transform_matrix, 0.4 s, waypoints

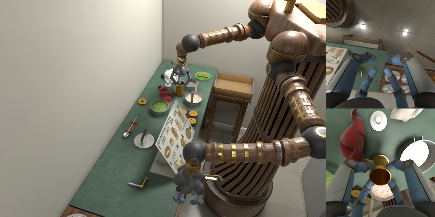R 535 -406 113, 0 0 -100, -100 7 0, 58, tips 0 -37 178, 36 0 178, 0 41 178, -42 -1 178. L 498 721 304, 0 0 -100, -64 77 0, 40, tips 0 30 179, 29 0 179, 0 -30 179, -29 0 179. Base. Camera 575 1267 1246, 5 -76 -65, -100 -7 1
right matrix: -0.067 -0.998 0.002 0.535 -0.998 0.067 -0.002 -0.406 0.002 -0.002 -1.000 0.113; gripper: 0.058; thumb: 0.000 -0.037 0.178; index: 0.036 0.000 0.178; middle: 0.000 0.041 0.178; ring: -0.042 -0.001 0.178
left matrix: -0.766 -0.643 0.001 0.498 -0.643 0.766 0.001 0.721 -0.001 0.001 -1.000 0.304; gripper: 0.040; thumb: 0.000 0.030 0.179; index: 0.029 0.000 0.179; middle: 0.000 -0.030 0.179; ring: -0.029 0.000 0.179
base: 0.000 0.000 0.000

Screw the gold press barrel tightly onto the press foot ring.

right matrix: -0.785 -0.619 0.001 0.532 -0.619 0.785 -0.004 -0.406 0.002 -0.004 -1.000 0.110; gripper: 0.043; thumb: 0.000 -0.015 0.167; index: -0.001 0.000 0.157; middle: -0.002 0.005 0.160; ring: -0.004 0.001 0.158
left matrix: -0.766 -0.643 0.000 0.499 -0.643 0.766 0.001 0.720 -0.001 0.001 -1.000 0.304; index: 0.030 0.000 0.179; middle: 0.000 -0.029 0.179; ring: -0.030 0.000 0.179
